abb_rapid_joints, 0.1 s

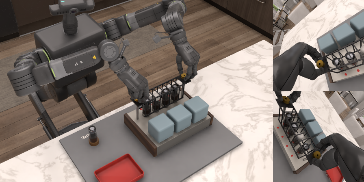R joints 129 24 -91 90 93 -74 44, 529 -12 187, -1 -1 -100, 90 44 -1, 17, tips 15 29 124, 24 62 126, 5 61 125, -10 40 60, -21 40 54. L joints 134 46 -98 95 88 -82 51, 552 217 187, -1 -1 -100, -100 -3 1, 17, tips 13 -29 124, 25 -61 126, 7 -62 125, -10 -40 59, -21 -40 53. Torso joints 197. Base. Camera 1252 -613 1076, -57 47 -67, 64 77 -1
T_ROB_R: MoveAbsJ [128.8,24.1,-90.8,90.1,93.2,-74.3,43.7], vmax, fine, tool0;
T_ROB_R: g_MoveTo 16.9;
T_ROB_R: Set_thumb [15.5,29.4,124.2];
T_ROB_R: Set_index [24.2,61.7,125.7];
T_ROB_R: Set_middle [5.5,61.0,124.6];
T_ROB_R: Set_ring [-9.6,39.9,59.7];
T_ROB_R: Set_little [-21.1,39.6,54.0];
T_ROB_L: MoveAbsJ [133.8,45.7,-98.4,95.1,88.1,-81.6,51.3], vmax, fine, tool0;
T_ROB_L: g_MoveTo 17.1;
T_ROB_L: Set_thumb [13.0,-29.2,124.0];
T_ROB_L: Set_index [24.5,-60.7,125.5];
T_ROB_L: Set_middle [6.7,-61.9,124.9];
T_ROB_L: Set_ring [-9.9,-40.3,58.9];
T_ROB_L: Set_little [-21.3,-39.7,53.2];
Set_torso [197.0];
Set_base [0.0,0.0,0.0];

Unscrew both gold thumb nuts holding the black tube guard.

T_ROB_R: MoveAbsJ [120.7,25.9,-81.9,83.1,105.1,-73.0,6.7], vmax, fine, tool0;
T_ROB_R: g_MoveTo 2.4;
T_ROB_R: Set_thumb [15.5,50.4,117.2];
T_ROB_R: Set_index [21.7,47.4,120.7];
T_ROB_R: Set_middle [5.3,51.4,120.6];
T_ROB_R: Set_ring [-9.6,40.9,56.7];
T_ROB_R: Set_little [-21.1,40.6,52.0];
T_ROB_L: MoveAbsJ [137.0,37.4,-103.6,92.9,84.2,-94.8,81.1], vmax, fine, tool0;
T_ROB_L: g_MoveTo 2.1;
T_ROB_L: Set_thumb [18.2,-52.2,116.9];
T_ROB_L: Set_index [22.0,-47.9,121.0];
T_ROB_L: Set_middle [5.9,-51.7,120.5];
T_ROB_L: Set_ring [-10.0,-40.7,58.4];
T_ROB_L: Set_little [-20.9,-40.4,52.6];
Set_base [-0.2,0.0,0.0];
